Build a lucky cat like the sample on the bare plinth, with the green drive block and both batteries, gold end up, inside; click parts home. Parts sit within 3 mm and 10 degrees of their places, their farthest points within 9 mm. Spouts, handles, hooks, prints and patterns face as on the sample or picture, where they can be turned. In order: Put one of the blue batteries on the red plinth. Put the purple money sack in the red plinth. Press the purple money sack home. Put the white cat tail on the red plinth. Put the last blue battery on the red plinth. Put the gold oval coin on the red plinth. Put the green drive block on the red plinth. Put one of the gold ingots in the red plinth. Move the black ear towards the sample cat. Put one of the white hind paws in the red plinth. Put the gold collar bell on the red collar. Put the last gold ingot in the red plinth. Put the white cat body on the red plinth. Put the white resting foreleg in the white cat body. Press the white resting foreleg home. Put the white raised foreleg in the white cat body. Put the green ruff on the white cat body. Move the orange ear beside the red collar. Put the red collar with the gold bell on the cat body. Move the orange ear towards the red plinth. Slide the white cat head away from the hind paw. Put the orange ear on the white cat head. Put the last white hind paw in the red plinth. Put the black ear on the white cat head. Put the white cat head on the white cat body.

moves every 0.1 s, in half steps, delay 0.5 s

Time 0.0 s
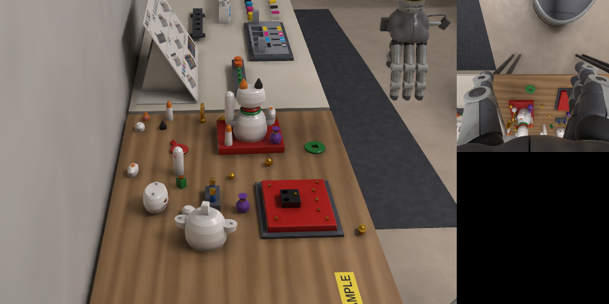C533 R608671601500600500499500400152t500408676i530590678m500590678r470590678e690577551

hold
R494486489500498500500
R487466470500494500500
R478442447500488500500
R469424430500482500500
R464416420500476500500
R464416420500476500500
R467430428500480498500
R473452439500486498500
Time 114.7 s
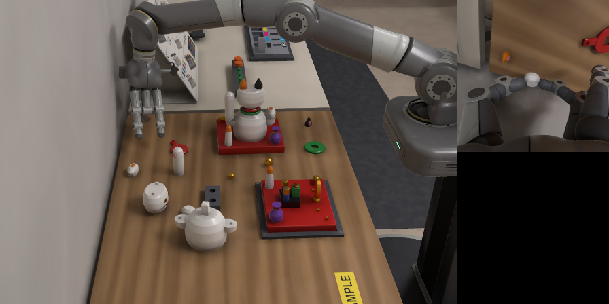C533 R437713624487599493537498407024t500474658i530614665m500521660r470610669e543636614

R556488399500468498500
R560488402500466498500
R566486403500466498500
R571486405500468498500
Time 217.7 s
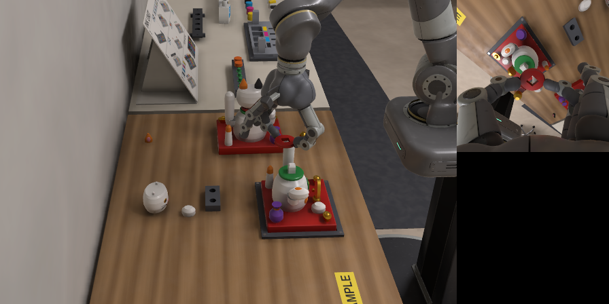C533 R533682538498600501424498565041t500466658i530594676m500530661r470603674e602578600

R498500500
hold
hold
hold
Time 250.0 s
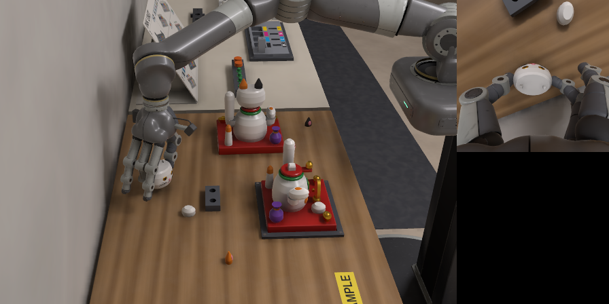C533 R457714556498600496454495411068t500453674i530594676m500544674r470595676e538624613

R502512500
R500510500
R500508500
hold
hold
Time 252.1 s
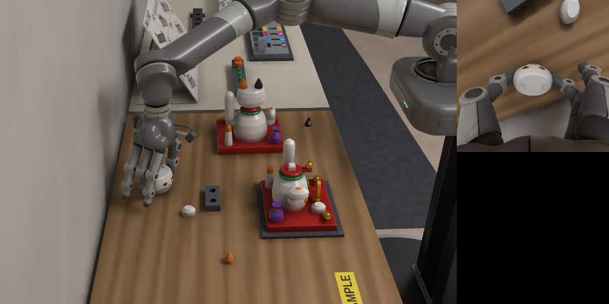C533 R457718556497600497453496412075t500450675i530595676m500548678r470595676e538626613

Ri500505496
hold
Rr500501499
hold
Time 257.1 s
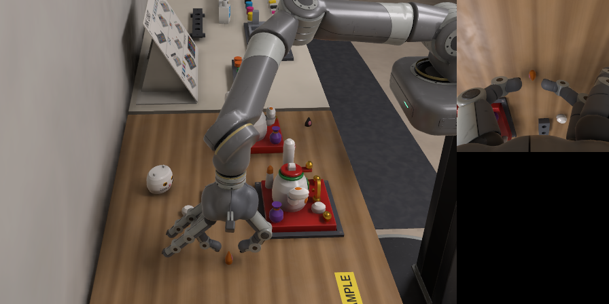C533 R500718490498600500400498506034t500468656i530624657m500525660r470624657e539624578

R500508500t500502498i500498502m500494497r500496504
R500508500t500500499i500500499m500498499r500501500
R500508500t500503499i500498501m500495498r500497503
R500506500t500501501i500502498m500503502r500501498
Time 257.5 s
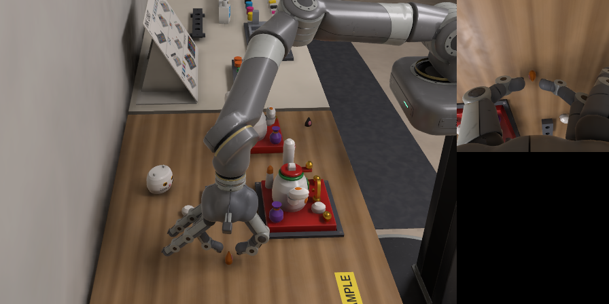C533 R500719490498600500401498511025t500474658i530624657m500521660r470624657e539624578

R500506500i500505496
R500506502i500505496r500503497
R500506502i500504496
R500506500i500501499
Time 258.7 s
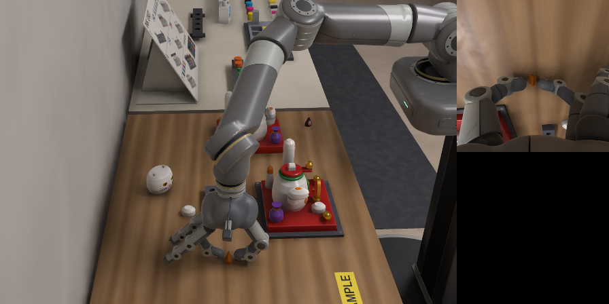C533 R500724490498600500401498510021t500476658i530623659m500520660r470622660e538627578

hold
hold
hold
Rt500505500i500502498m500495500
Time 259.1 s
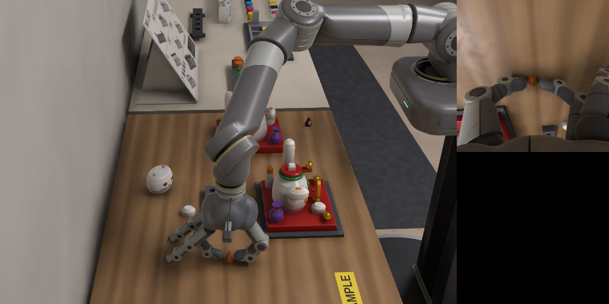C533 R500725490498600500401498510021t500476658i530622659m500520660r470625656e538627577

hold
Rt500505500m500495500
Rt500504500i500503497m500495500
Rt500503500m500495500
Rt500503500m500495500
Rt500500499i500503497m500498498r500499501
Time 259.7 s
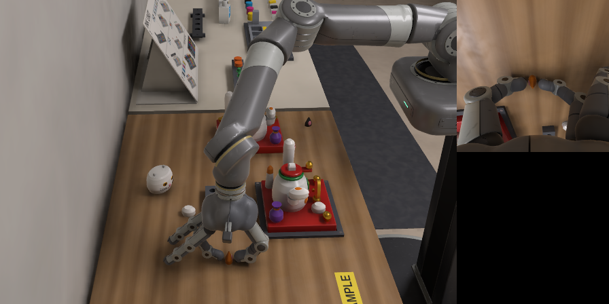C533 R500725490498600500401498511020t500477658i530622659m500520660r470625656e538627577

Rt500503498i500500499m500494496r500494505
Rt500505496i500496503m500490493r500493506
Rt500506496i500494505m500490494r500493506
R500490502t500507496i500494504m500488494r500492506
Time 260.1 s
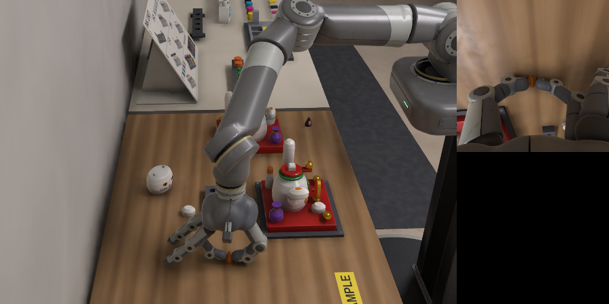C533 R500725490498600500401498511009t500482658i530621660m500514661r470625656e538627577

R499474504i500496503r500492506
R489458520500502500500i500496502r500492506e499480520
R474448544500506500500i500494504r500492505e498472539
R458450571500510500500i500496503r500492505e496472557
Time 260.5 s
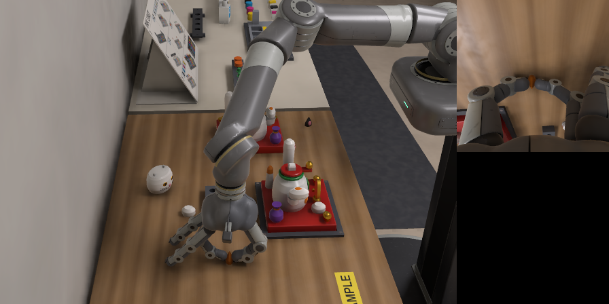C533 R500725490498600500401498511008t500482658i530617664m500513660r470621660e538627577

R445458591500516500500i500494503r500492505
R440466602500518498500i500497502r500492505
R439468606500520498500i500499500r500493504
R439468604500520500500i500498501r500496502e503484562
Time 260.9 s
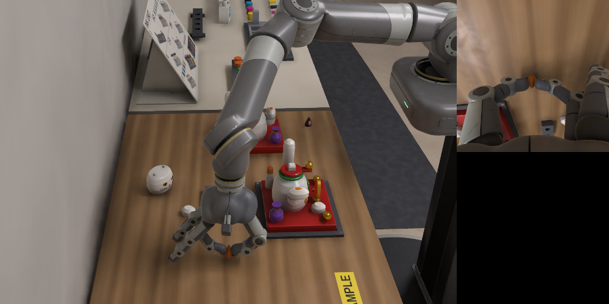C533 R499720492498600500401498511008t500482658i530611668m500513660r470612667e538624580

R439468604502520500500e507488558
R439470604502520500500i500496502r500498501e507488549
R439470604502520500500e509488545
R441476604500518500500e506494540
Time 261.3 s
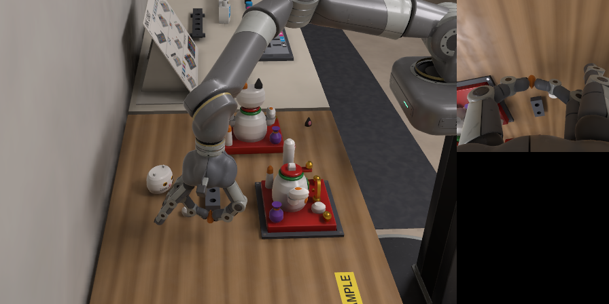C533 R488710511498600500402498522008t500482658i530604673m500513660r470603673e538618594

R440488602500518500500i500497501e505502534
R450508584502514500500e501512522
R466530558502508502500
R480538531500504502500i500497501r500499500
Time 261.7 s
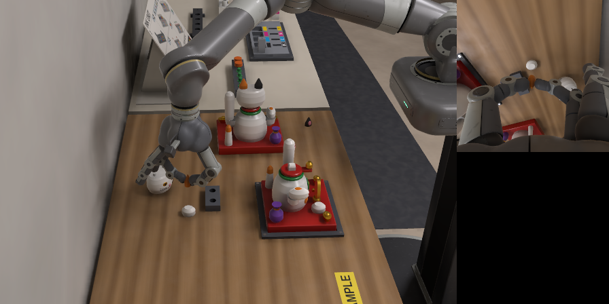C533 R476704531498600500406498535008t500482658i530602673m500513660r470599675e539615607

R492530511
R498516502
Ri500499501r500498500
hold
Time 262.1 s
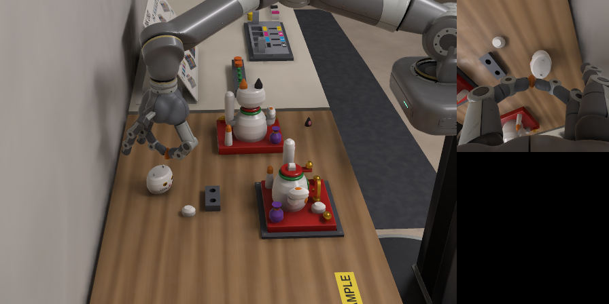C533 R462701556499600500413499549008t500482658i530598675m500513660r470597676e540615615

hold
hold
hold
R498506500504496497500t500509495m500486492
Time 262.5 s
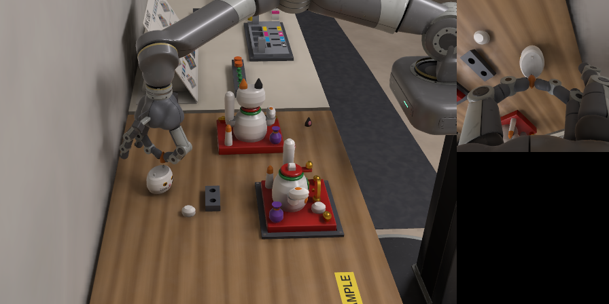C533 R459707560498600500414498550008t500482658i530595676m500513660r470596676e540619616

R496512501508494497500t500510495m500485492
R498512498506496497500
R500508500m500484491
R500508502
R500508500
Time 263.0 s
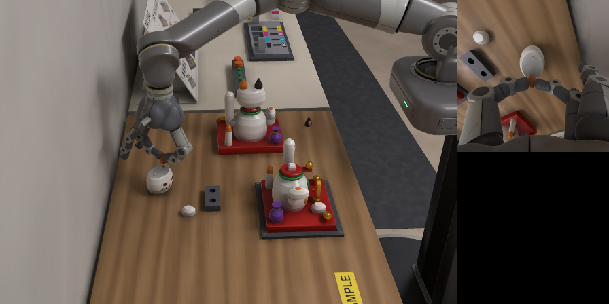C533 R459707560498600501414498550008t500482658i530595677m500513660r470594676e540619616

R500510498
R500512500
hold
hold
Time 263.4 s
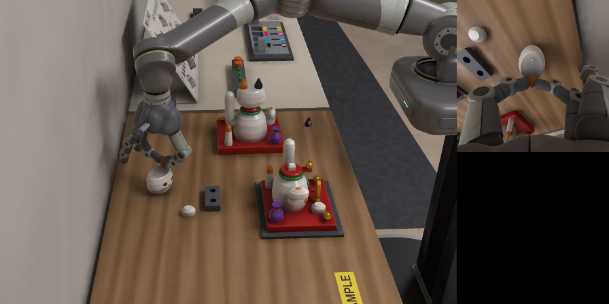C533 R459710560500600504412498548008t500482658i530595677m500513661r470594676e539620612

hold
hold
R500512500t500513493i500501499m500481489r500502500
R500524500t500519488i500502499m500472481r500503499
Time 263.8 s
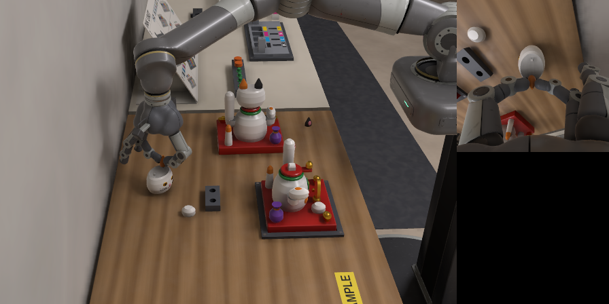C533 R459711561500600504412498548008t500482658i530595677m500513660r470594676e539620612

R500530500t500521486i500501499m500469478r500501500
R500534500
R500534502t500520487i500499500m500468477r500499501
Rr500499501
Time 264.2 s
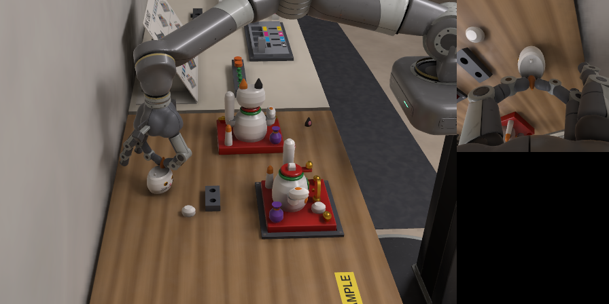C533 R459712560500600504412498548008t500482658i530595677m500513660r470594676e539621612

hold
hold
R500512502t500511495m500482491e501510506
R500494502t500501500m500499500
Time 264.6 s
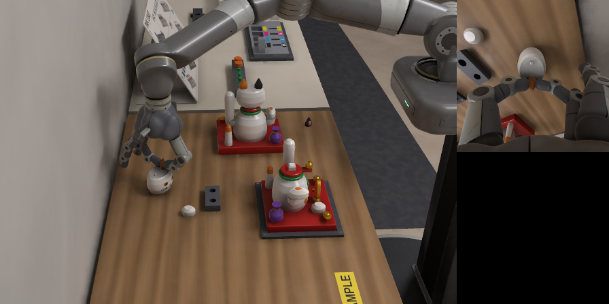C533 R459713560499600504412497548008t500482657i530596676m500514660r470596676e538622612

R500492502t500498500m500501500r500501500
Rt500497499m500503499
Rt500496499m500504499
R500498500t500496500
Rt500498501i500512494m500505501r500511493
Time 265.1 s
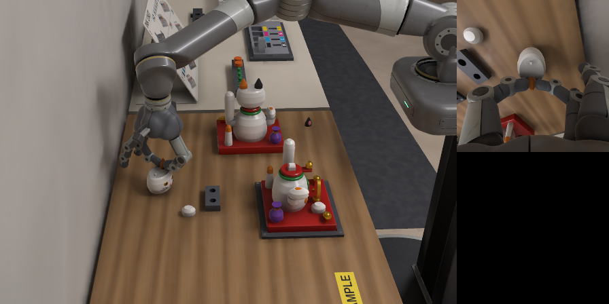C533 R459713560500600504412498548008t500482657i530595676m500513660r470595676e538622612

Ri500520489r500518489
Ri500520488r500517489
Ri500516489r500516489
Ri500512491r500512490
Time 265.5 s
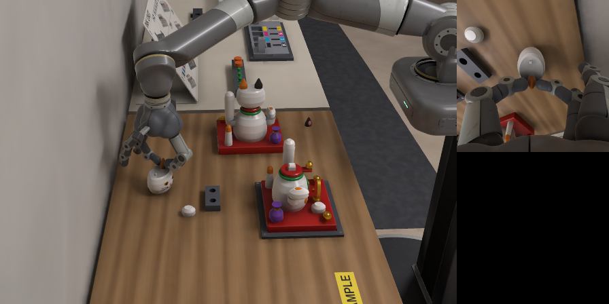C533 R459712560500600504412498548014t500479657i530595676m500516659r470597676e538622612

Rr500509492
Ri500505496r500506495
Ri500502498
hold
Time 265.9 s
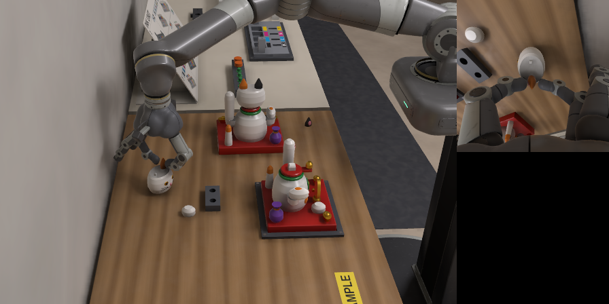C533 R459712560500600504412498548020t500477658i530614666m500520660r470613666e539622612

Re501492496
Ri500503498e502478488
Re505466479
Ri500502498e504466475
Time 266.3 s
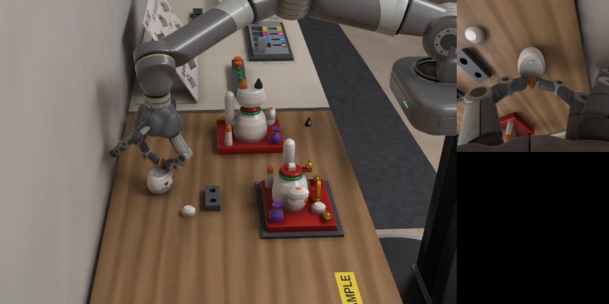C533 R459712560500600504412498548020t500477658i530624658m500520660r470624657e539622612

R500500500e506468475
Re506470473
Re506472473
Re508472471
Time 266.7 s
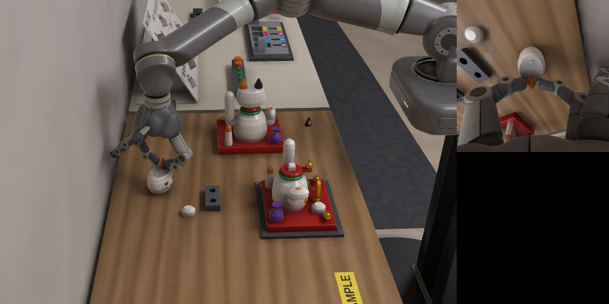C533 R459712560500600504412498548020t500477658i530623658m500520660r470625657e539619611

Re507474469
Re508478471
Re508480471
Re509480464
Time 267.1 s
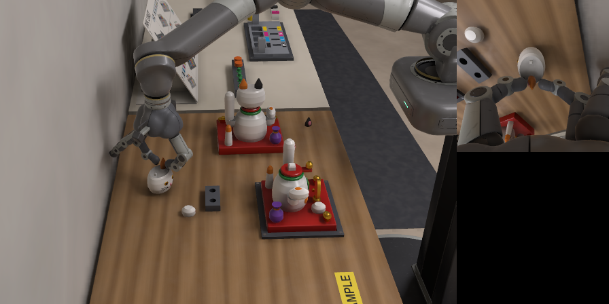C533 R459712560500600504412498548020t500477658i530625657m500520660r470625657e540612605

Re511480462
Re509484464
Re509486466
Re509488464
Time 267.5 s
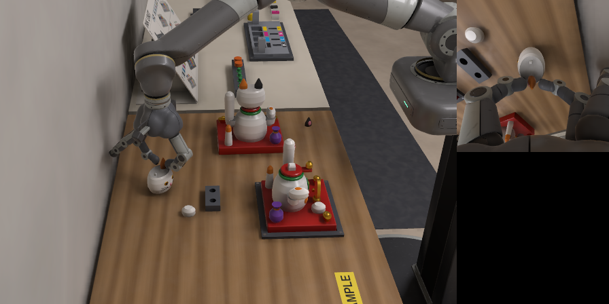C533 R459712560500600504412498548020t500477658i530625657m500520660r470625657e541607599

Re511490464
Re511492464
Re509496462
hold
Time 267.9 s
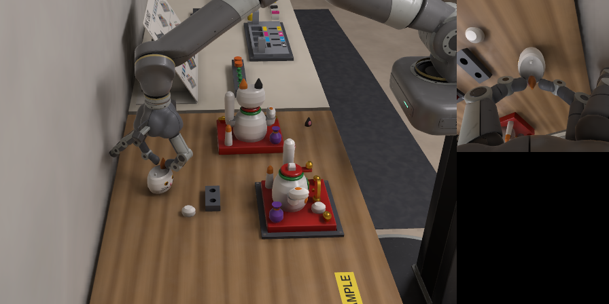C533 R459712560500600504412498548020t500477658i530625657m500520660r470625657e543603591

Re504498485
hold
hold
hold
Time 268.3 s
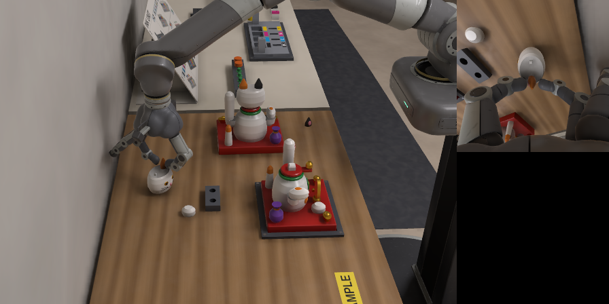C533 R459712560500600504412498548020t500477658i530625657m500520660r470625657e545601583

hold
R500474500t500494500m500507500
R504448497500496500500
R517448491502478500500t500494500
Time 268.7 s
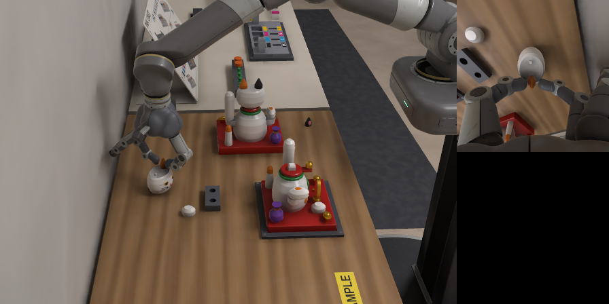C533 R459712560500600504412498548020t500477658i530625657m500520660r470625657e546600579

R532468483504456499500
R535486479506434499500
R537498478508418499500
R539504478508414499500
R539506478508414501500
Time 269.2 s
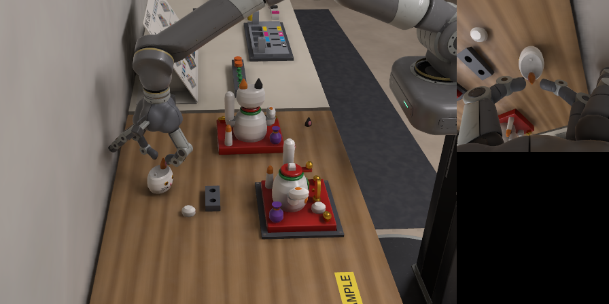C533 R459706560499600504412498547028t500474658i530625657m500525660r470625657e547597579

R537508478509414503500
R537510476507414503500
R532512473505414505500
R528512470505414505500
